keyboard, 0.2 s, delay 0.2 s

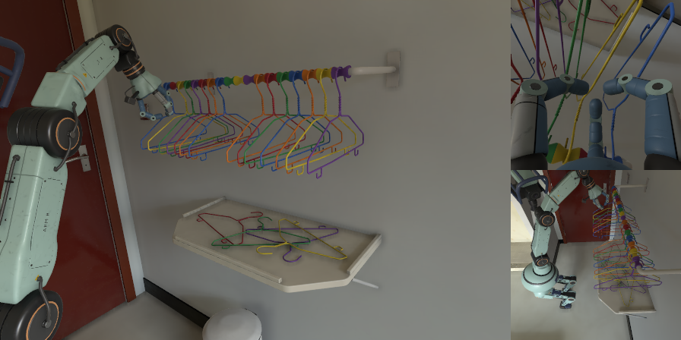R -292 80 1017, 36 86 37, -65 -5 76, 22, tips 0 -18 133, 17 9 133, -16 9 132. Base. Camera 490, -2 27 96, 100 7 0

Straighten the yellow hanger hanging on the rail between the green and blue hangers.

> d3 f8 w3
